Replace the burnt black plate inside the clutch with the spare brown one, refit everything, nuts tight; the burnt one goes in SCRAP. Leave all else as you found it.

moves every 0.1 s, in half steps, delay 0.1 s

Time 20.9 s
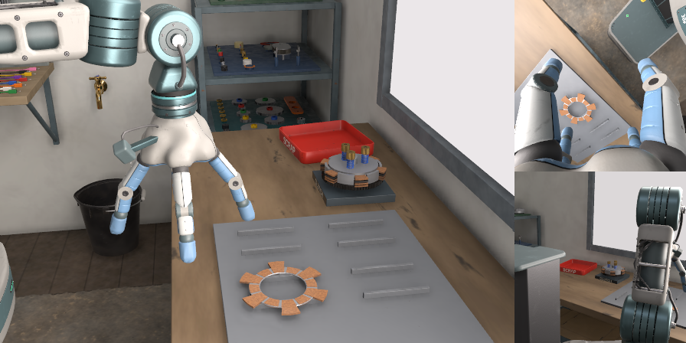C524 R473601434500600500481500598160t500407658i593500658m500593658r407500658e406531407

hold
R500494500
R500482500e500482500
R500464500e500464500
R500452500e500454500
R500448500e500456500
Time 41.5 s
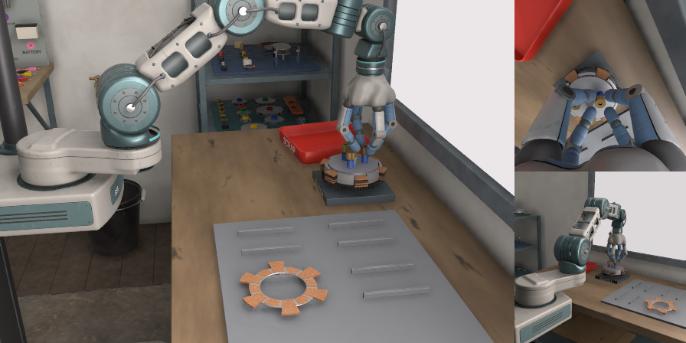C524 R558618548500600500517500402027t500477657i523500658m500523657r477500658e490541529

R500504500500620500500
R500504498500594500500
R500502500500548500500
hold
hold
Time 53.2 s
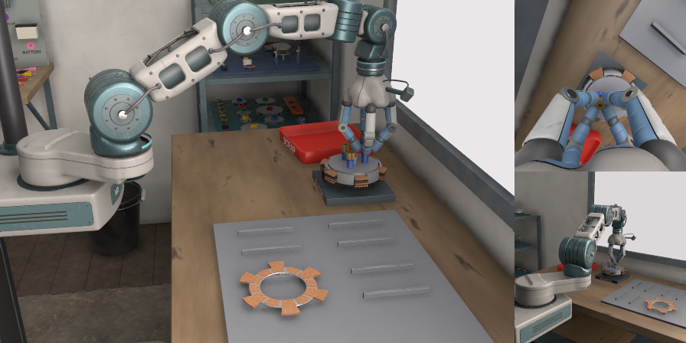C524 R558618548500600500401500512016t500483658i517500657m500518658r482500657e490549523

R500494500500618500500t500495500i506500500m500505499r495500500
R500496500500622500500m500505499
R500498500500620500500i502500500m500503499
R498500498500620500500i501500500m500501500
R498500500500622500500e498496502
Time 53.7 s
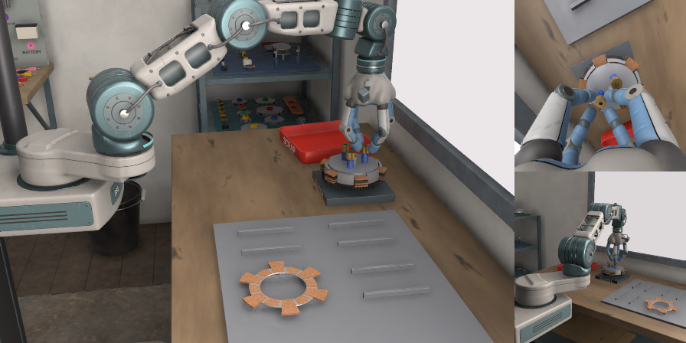C524 R558617548500600500462500593027t500477658i523500657m500523657r477500657e490547524

R500500502500622500500
R500500500500622500500
R500500500500620500500
R500500500502620500500
R500500498502622500500
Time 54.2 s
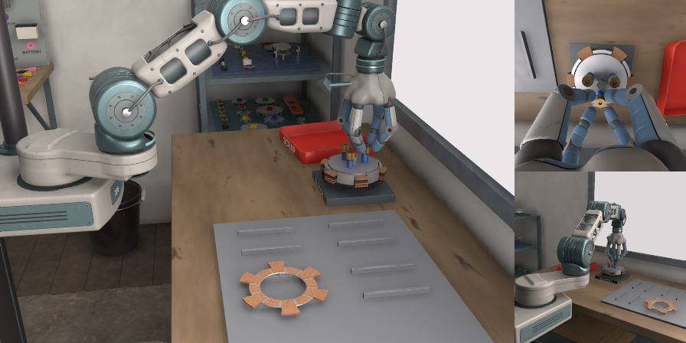C524 R558617549500600500567500574027t500477658i523500657m500523657r477500657e490545525

R500498500500622500500
R500500500500620502500
R500500500502620500500e502496502
R500500498500622500500
R500498500500622500500
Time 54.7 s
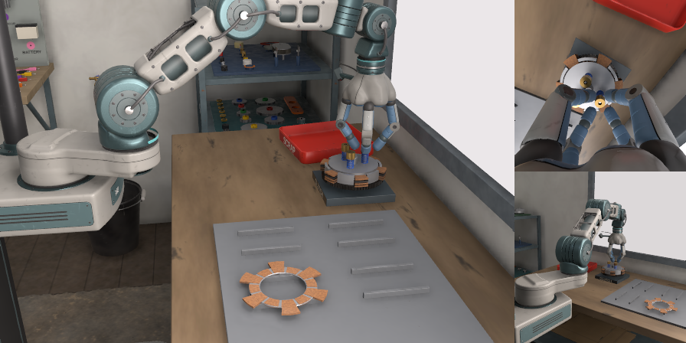C524 R558617548500600500596500472027t500477658i523500657m500523657r477500657e490543527

R500500502500620500500
R500500500500620500500
R500500498500622500500
R500502500500622500500e498496502
R500504500500620498500
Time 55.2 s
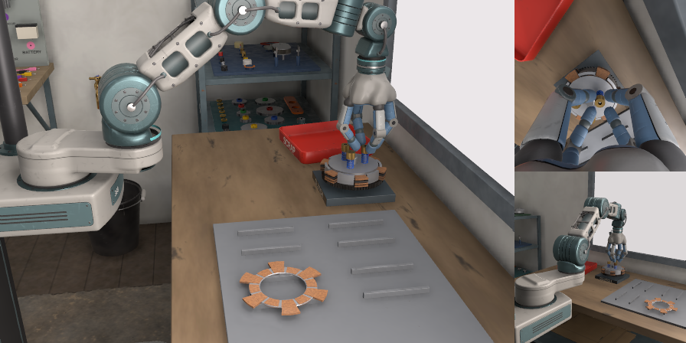C524 R558617548500600500517500401027t500477658i523500657m500523657r477500657e490541529

R500504500500620498500
R498504502500614500500
R500502500500572500500
R500500498500526500500
hold
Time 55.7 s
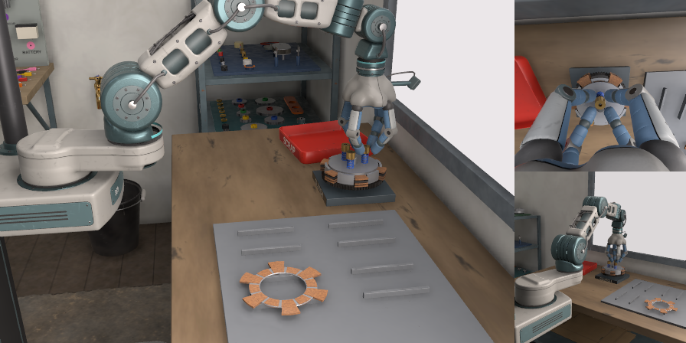C524 R558618548500600500435500424027t500477658i523500657m500523657r477500657e489539531

hold
R500500500500500500500
hold
R500500500500498500500t500505500i490500500m500495500r510500500
R500502500500494500500
R500502500500492500500t500505500i495500500m500495500r505500500
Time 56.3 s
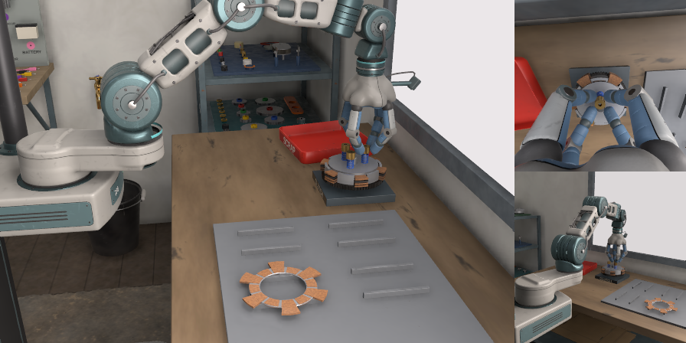C524 R558618549500600500436500423022t500480658i519500657m500521657r481500658e489539531

R500500500500492500500t500505500i501500500m500495500r500500499
R500500500500492500500t500501500m500495500r500500499
R500500498500488500500t500503498i493500497m500496498r507500497
R500500498500464500500t500507496i486500494m500490494r514500494
R500500500500422500500t500512493i481500490m500484490r520500490
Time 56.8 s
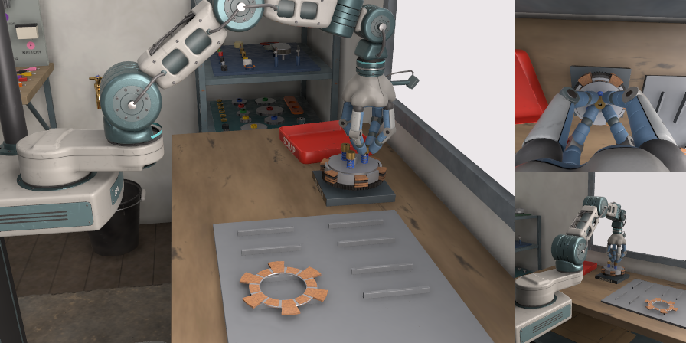C524 R558618548500600500445500417015t500482658i517500658m500517658r483500657e489539531

R500500500500392500500t500512493i481500490m500483490
R500500500500382500500m500484491r519500490
R500498500500380500500t500511494e503510485
R500498500500380500500t500511495
R500498500500380500500
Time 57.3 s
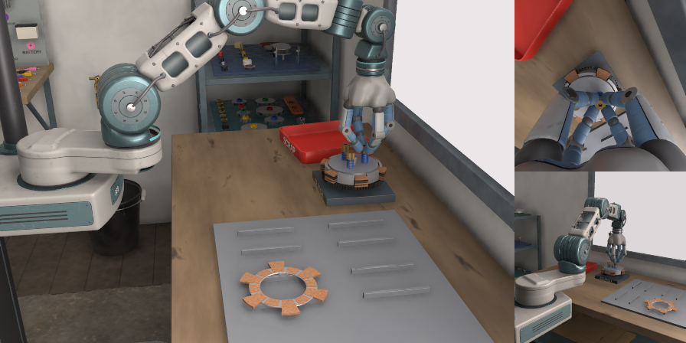C524 R558618548500600500540500408013t500484656i516500657m500516657r484500657e490541529

R500498500500380500500
R500498500500380500500
R500498500500380500500
R500498500500382500500
R500498500500382500500e502512491
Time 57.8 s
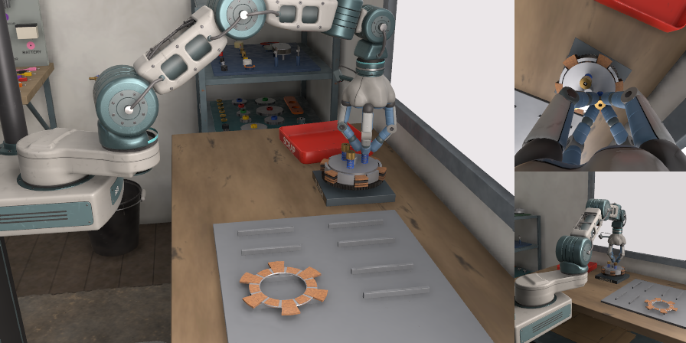C524 R558618549501600500600500494013t500484657i516500657m500516657r484500657e490542527

R500498500500380500500
R500498500500380500500
R500498500498380500500
R500498500498380500500
R500498498500382500500e500512492
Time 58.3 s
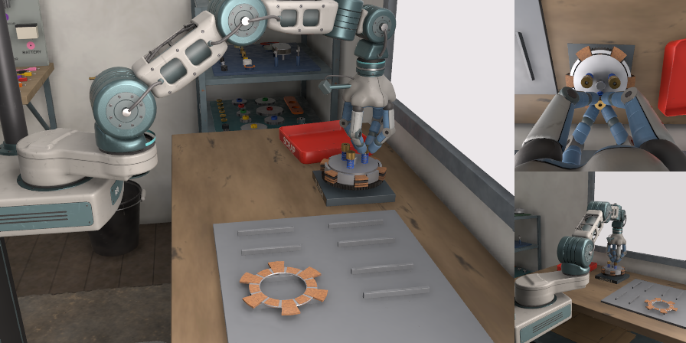C524 R558618549500600500550500586013t500484657i516500657m500516657r484500657e490545525

R500498498500382500500
R500498500500380500500
R500498500500380500500
R500498500500380500500
R500498500500380500500
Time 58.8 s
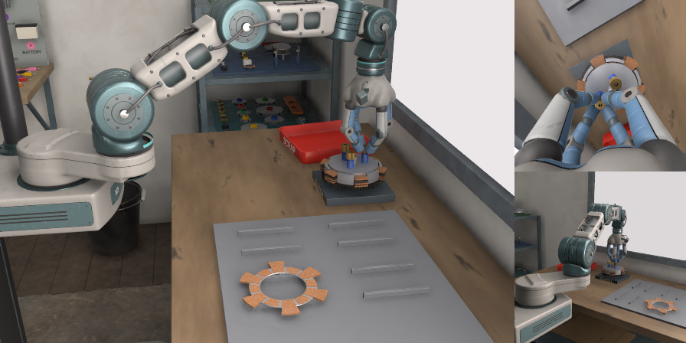C524 R558618549500600500446500584013t500484657i516500657m500516657r484500657e490547524

R500498500500380498500m499484491
R500498500500382498500m499484491e497512495
R500498500500408500500m499484491
R500498500500454500500i481499490m499484491
R500498500500486500500i481499490m499484491r518499491
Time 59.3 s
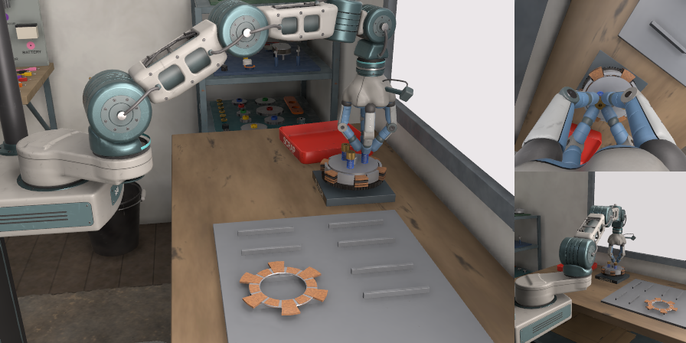C524 R558618549500600500400500504013t500484657i516500657m500516657r484500657e490550523

Ri481499490m498484491
Ri481499490m498484491r519499490
R500498500500504500500t500505498i490500496m499492496r510500496
R500498500500506500500t500499500i500500499m500499500r500500499
R500498500500532500500t500498500i502500500m500502500r498500500
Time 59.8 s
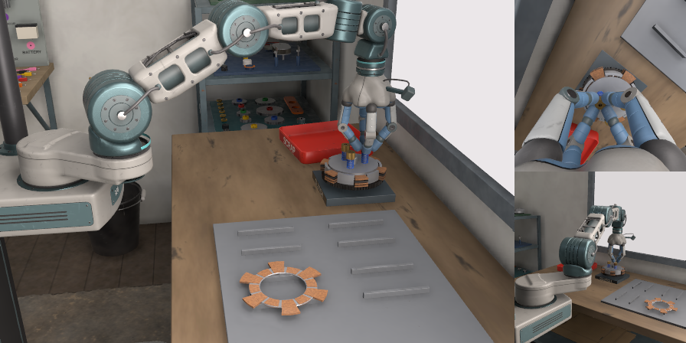C524 R558618549500600500400500503014t500483657i516500658m500517657r483500658e490550523

R500496500500578500500t500496500i504500500m500504500r496500500
R500496500500610500500t500496500i504500500m500504500r496500500
R500496498500620500500t500497500m500503500
R500496498500620500500t500498500i503500500r497500500
R500498500500620500500m500501500e498498500
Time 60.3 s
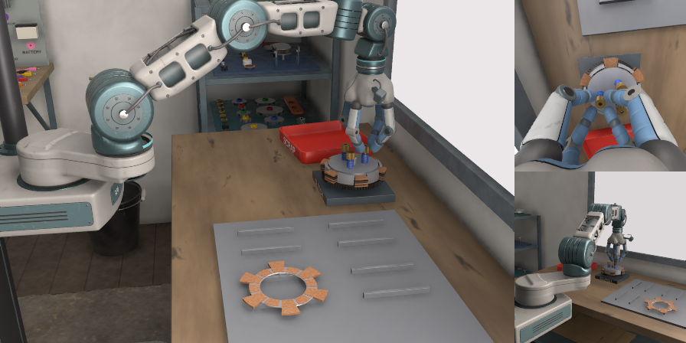C524 R558617548500600500434500575024t500478657i521500658m500521657r479500658e490547524

R500500500500622500500t500499500m500501500
R500500500500622500500m500501500
R500500500500622500500
R500500502500620500500
R500500498502620500500
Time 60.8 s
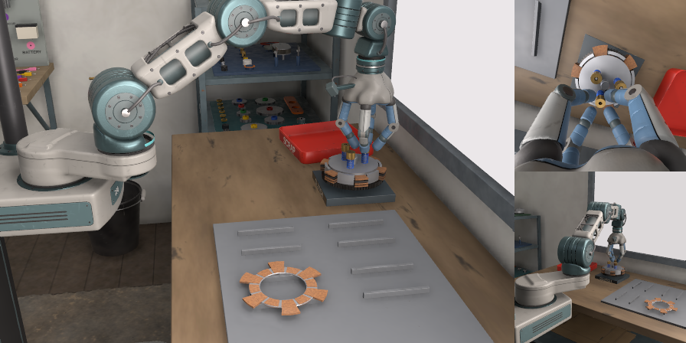C524 R558617548500600500539500592026t500477657i523500658m500522657r477500658e490545525

R500500500502622500500
R500498500500622500500
R500500502500620502500e501498504
R500500500500620500500
R499500496500622500500
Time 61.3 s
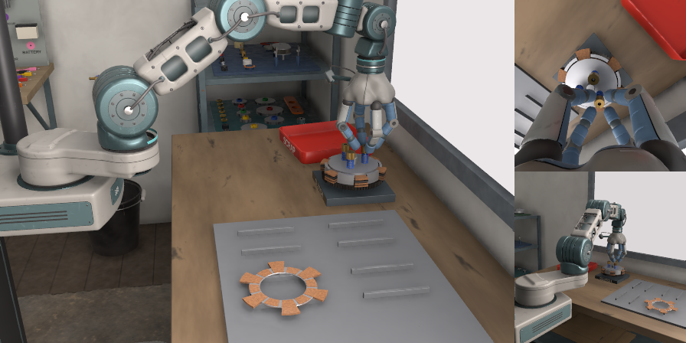C524 R558617549500600500600500506026t500477657i523500658m500523657r477500658e490543526

R498500500500622500500
R500500502502620500500
R500500500502620500500
R500498498500622500500e498496502
R500500500500622500500
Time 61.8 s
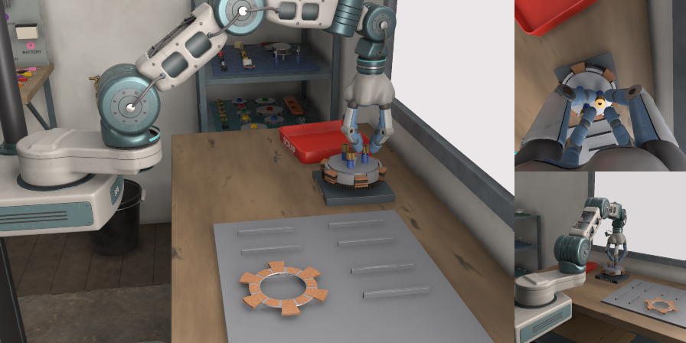C524 R558617548500600500549500413026t500477657i523500658m500523657r477500658e490541528

R502502498500622500500
R500504500500620500500
R498504502500620500500
R500504500500594500500
R500502500500548500500
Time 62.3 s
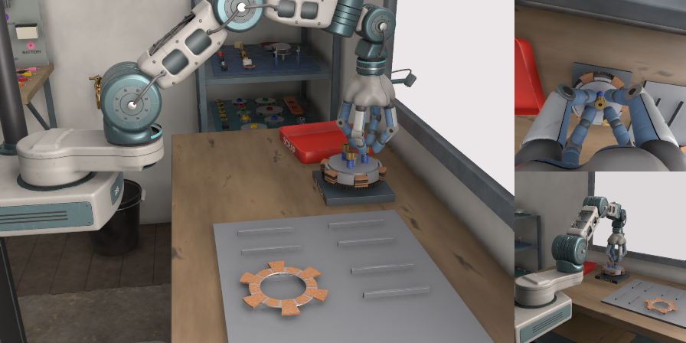C524 R558618549500600500445500417026t500477657i523500658m500523657r477500658e489540530

hold
hold
hold
R500500500500496500500t500505500i494500500m500495500r506500500
R500500500500494500500
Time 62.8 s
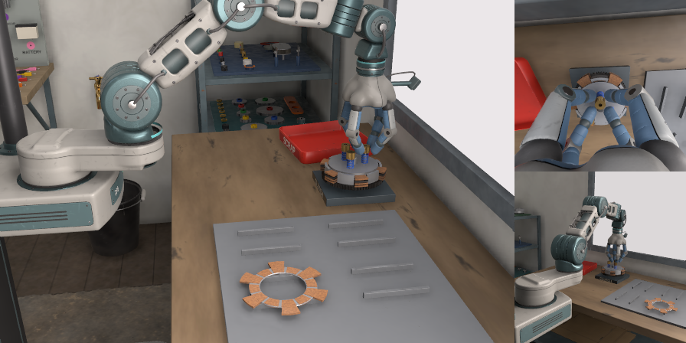C524 R558618549500600500435500424026t500477657i523500658m500522657r477500658e489539531

R500500500500492500500t500505500i494500500m500495500r506500500
R500500500500490500500t500505500i494500500m500495500r506500500
R500500500500488500500t500503500i498500499m500497500r502500499
R500500498500480500500t500504498i492500496m500493497r508500496
R500500498500444500500t500508495i485500491m500486492r515500491
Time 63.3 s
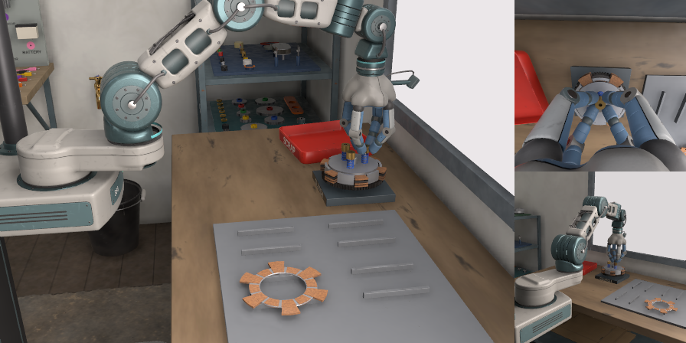C524 R558618549500600500443500418016t500483658i518500658m500518658r482500659e489539531

R500500500500404500500t500511493i481500489m500482489r520500489
R500498500500384500500m500483490r519500490e503510487
R500498500500380500500r518500490
R500498500500380500500t500510495
R500498500500380500500m500484491
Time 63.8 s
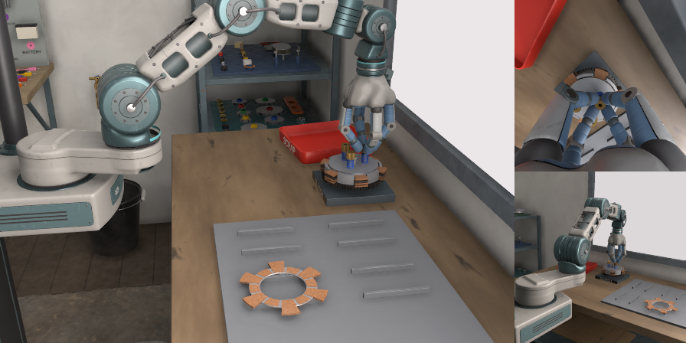C524 R558618549500600500530500405013t500484656i516500657m500516657r484500657e490541529

R500498498500380500500
R500498500500380500500
R500498500500380500500
R500498500500378500500e499512488
R500498498500378500500
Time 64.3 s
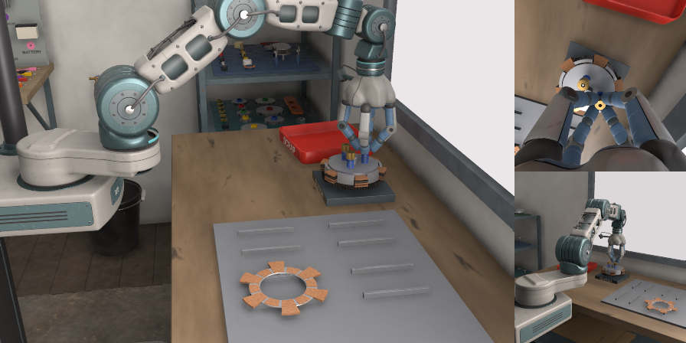C524 R558618549500600500599500484013t500484656i516500657m500516657r484500657e490542527

R500498498500380500500
R500498500500380500500
R500498500500380500500
R500498500500380500500
R500498500500380500500
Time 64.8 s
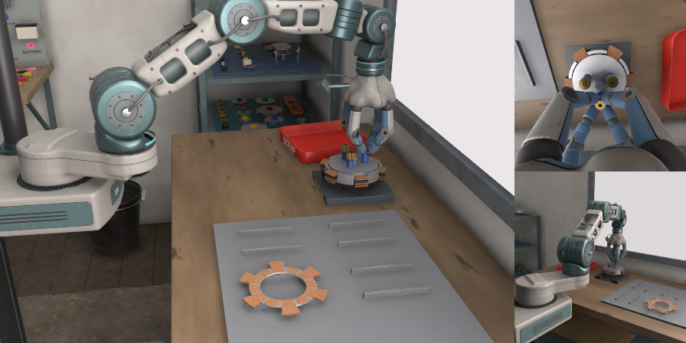C524 R558618549500600500558500582013t500484656i516500657m500516657r484500657e490544525

R500498500498380500500e499516496
R500498500498380500500
R500496500500380500500
R500498500500380500500
R500498500500378498500
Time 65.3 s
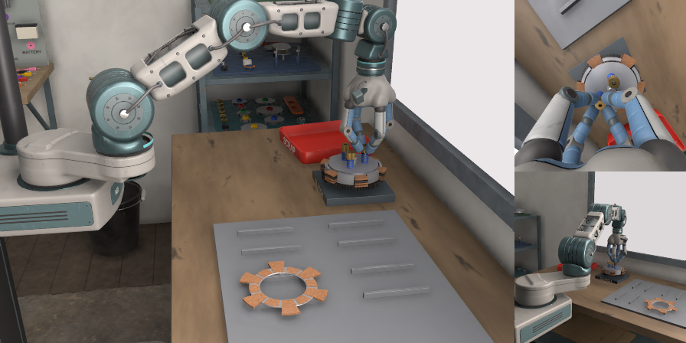C524 R558618549500600500453500588013t500484656i516500657m500516657r484500657e490547524

R500496500500378500500e497510495
R500498498500380500500
R500500498500388500500
R500498500500430500500
R500496500500474500500
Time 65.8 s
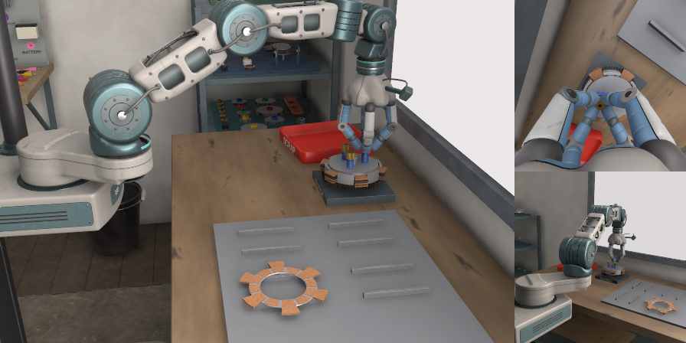C524 R558618548500600500400500503013t500484656i516500657m500516657r484500657e490549523

R500494500
R500492500
hold
R500498500
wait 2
R500484500
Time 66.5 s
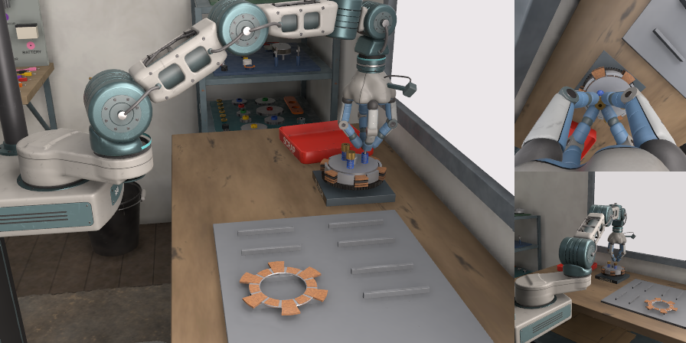C524 R558616548500600500400500499013t500484656i516500657m500516657r484500657e490549523

R498468500500502500500
R494462499500512500500
R485468499500526500500
R473480498500550500500
R460486497500574500500e467470483
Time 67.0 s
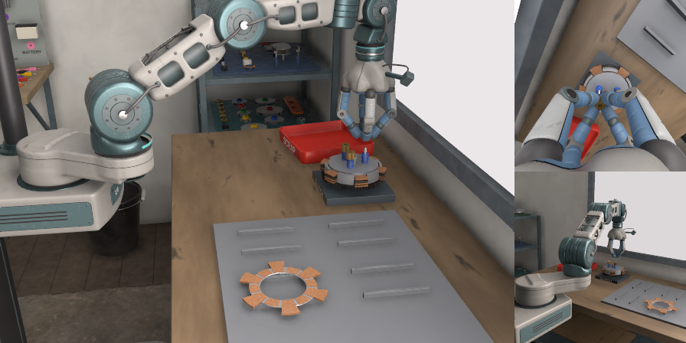C524 R557610548500600500400500508013t500484656i516500657m500516657r484500657e489546523

R450492495500594500500e460466478
R444500496500608500500e454464478
R442506497500614502500
R441510495500614502500
R441516495500614502500
